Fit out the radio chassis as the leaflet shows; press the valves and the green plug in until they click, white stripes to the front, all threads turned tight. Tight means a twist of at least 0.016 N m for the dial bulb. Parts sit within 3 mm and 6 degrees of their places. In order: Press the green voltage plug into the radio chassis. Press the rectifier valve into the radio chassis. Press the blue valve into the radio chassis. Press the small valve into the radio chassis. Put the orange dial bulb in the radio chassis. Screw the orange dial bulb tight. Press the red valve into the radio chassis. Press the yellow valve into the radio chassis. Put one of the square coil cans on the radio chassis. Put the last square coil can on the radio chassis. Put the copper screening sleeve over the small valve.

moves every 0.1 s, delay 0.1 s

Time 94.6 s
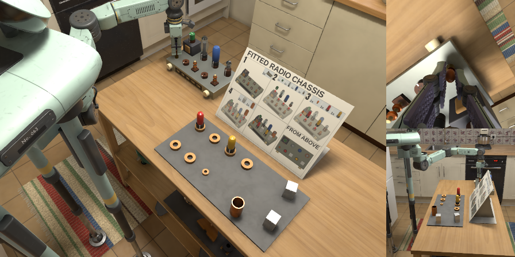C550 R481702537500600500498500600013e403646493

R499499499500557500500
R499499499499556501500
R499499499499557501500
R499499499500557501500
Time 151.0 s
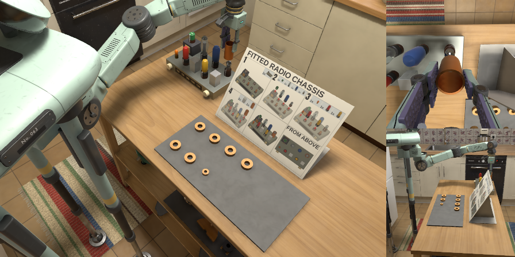C550 R539674505500600499568500426037e455635479

R502510501
hold
hold
hold
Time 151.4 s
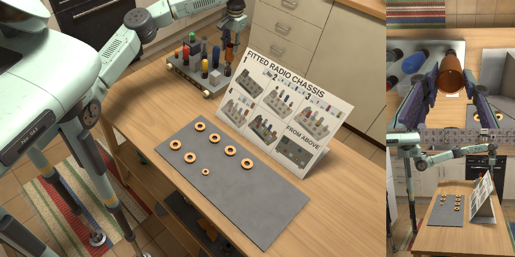C550 R539677506500600500568500426037e456637480

R500505499
R500511499
R500519500
R500525500
R500528500
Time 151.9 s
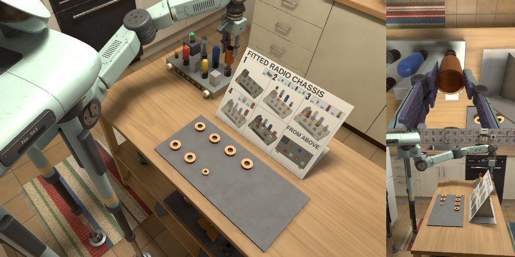C550 R540681505500600500568500426037e455639481

R500527500
R500520500
R500512500
R500505500
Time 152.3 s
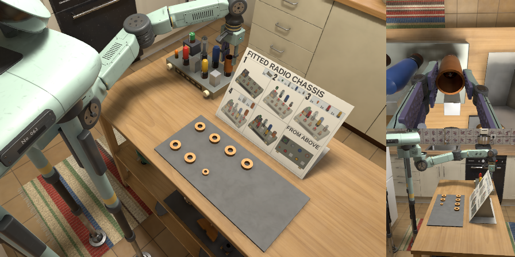C550 R540692505500600500568500426037e453644483

hold
hold
R499501500
R499503501
R500505501
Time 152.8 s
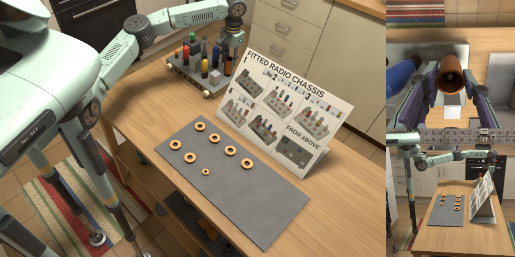C550 R540693505500600500568500426037e453645483

R500506500
hold
hold
R500500500
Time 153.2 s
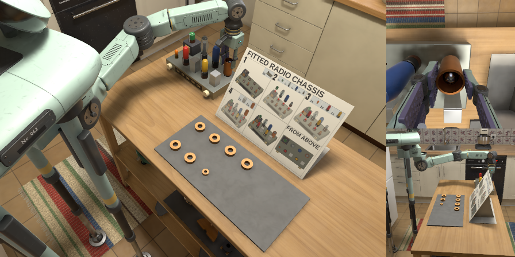C550 R539695506500600500568500426037e452646484

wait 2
R500503500
R500505500
R500507500
R500506500500501500511
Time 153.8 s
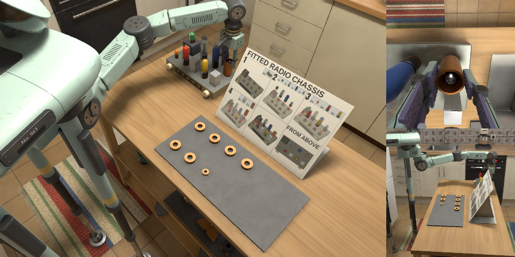C550 R539696506500600500568500426037e452647484

hold
R500501500500500500500
hold
hold
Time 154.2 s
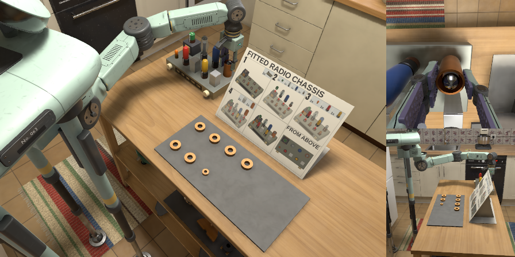C550 R539698506500600500567500426037e452648484

hold
hold
hold
hold
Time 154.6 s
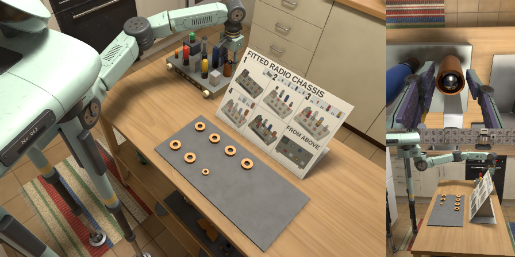C550 R539698506500600500567500426049e452648484

hold
R500494500
R500487500
R499475499
R496467497
R489463491
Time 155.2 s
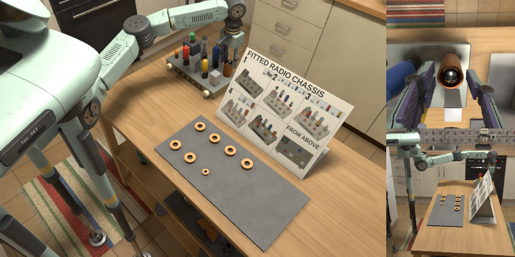C550 R539693505500600500567500426049e453645483

R481466485
R474470480
R471475479
R473481480
